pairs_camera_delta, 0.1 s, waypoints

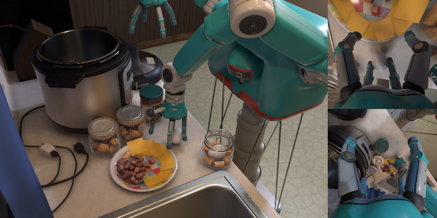R -34 -258 989, 1 79 61, 43 55 -72, 126, tips 0 -73 123, 72 0 123, 0 72 123, -72 0 123. L 24 80 1017, -6 86 51, -99 -12 8, 96, tips 0 65 123, 63 0 123, 0 -44 132, -25 0 132. Camera 739, -1 -79 -61

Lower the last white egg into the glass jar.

R: position x=+0 y=-1 z=+0 rotation rx=+0.0 ry=+0.0 rz=+0.1 | L: position x=+9 y=-54 z=-41 grip=-15 thumb thumb_x=+0 thumb_y=+0 thumb_z=+0 index index_x=+0 index_y=+0 index_z=+0 middle middle_x=+0 middle_y=+8 middle_z=+1 ring ring_x=+6 ring_y=+0 ring_z=-1
